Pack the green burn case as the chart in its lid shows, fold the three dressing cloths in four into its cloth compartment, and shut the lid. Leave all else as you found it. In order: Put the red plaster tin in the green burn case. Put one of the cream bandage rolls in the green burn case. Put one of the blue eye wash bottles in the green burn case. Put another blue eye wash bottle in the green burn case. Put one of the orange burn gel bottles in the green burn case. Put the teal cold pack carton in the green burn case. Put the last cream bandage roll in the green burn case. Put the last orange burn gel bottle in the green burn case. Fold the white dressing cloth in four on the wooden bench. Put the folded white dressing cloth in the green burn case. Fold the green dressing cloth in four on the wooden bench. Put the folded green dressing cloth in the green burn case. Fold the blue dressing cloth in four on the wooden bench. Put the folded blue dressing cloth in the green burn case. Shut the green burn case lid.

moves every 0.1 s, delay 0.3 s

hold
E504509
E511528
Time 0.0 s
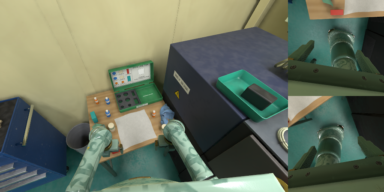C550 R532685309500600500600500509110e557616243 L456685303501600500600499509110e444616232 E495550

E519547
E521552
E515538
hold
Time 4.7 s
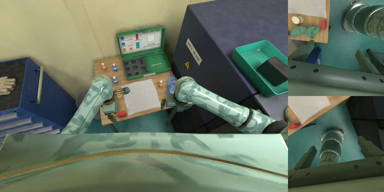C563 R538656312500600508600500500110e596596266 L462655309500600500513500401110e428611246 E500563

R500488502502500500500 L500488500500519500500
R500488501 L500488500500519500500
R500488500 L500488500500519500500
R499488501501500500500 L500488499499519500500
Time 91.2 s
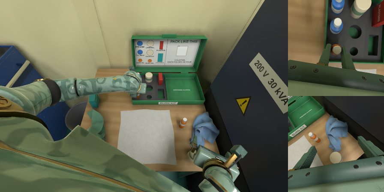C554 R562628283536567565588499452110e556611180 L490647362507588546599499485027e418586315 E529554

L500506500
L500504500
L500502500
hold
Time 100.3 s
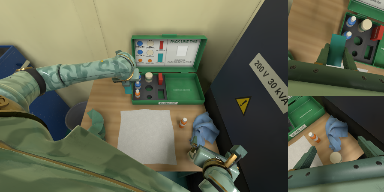C554 R562628283536567565588499452110e556611180 L481624360496588547600501506034e411577318 E529554

L545502503500503499500
L543504504500503499500
L542507505
L539511505
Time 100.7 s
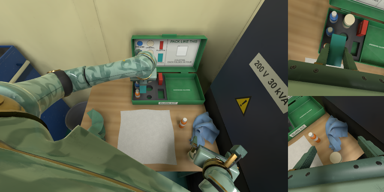C554 R562628283536567565588499452110e556611180 L500624362498589546600501502034e429583321 E529554

L535515506
L527518506
L519520505
L510520505
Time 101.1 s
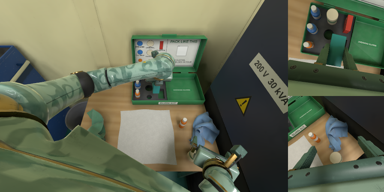C554 R562628283536567565588499452110e556611180 L518628364499589546600501500034e446585322 E529554

L505518504e505500499
L501514503
L500509502
hold
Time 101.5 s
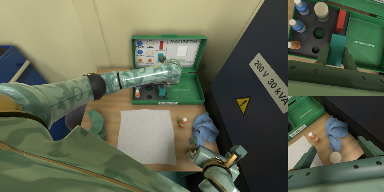C554 R562628283536567565588499452110e556611180 L525637366499589546600501500034e455586321 E529554

hold
hold
L500501500
L500502500
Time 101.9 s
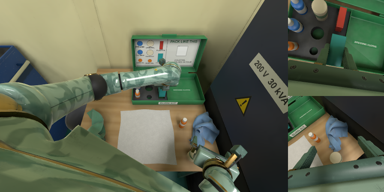C554 R562628283536567565588499452110e556611180 L525640367500589547600500500034e456586321 E529554

L500503500
L500504501
L500506501
L500507501501501500500
L500507500
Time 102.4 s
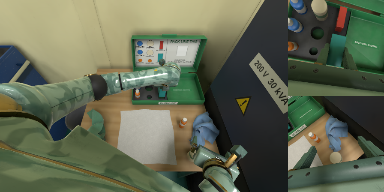C554 R562628283536567565588499452110e556611180 L525641367500589546600500500034e456586321 E529554

L500506500
L500505500
L499505500
L499503499
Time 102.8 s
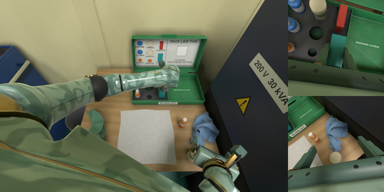C554 R562628283536567565588499452110e556611180 L525644368500588547600500500034e457587320 E529554

L500502499
hold
hold
hold
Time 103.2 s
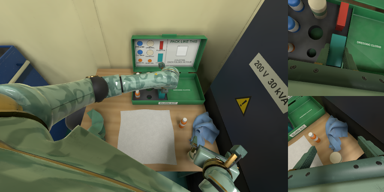C554 R562628283536567565588499452110e556611180 L525646368500588547600500499034e457587319 E529554

hold
L500501500
L500503500
L500505499
L499506499
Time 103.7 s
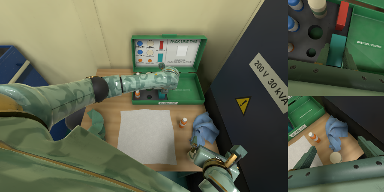C554 R562628283536567565588499452110e556611180 L525647368500588547600500499034e457587319 E529554

L500506499
L500505500
L500505500
L500504499
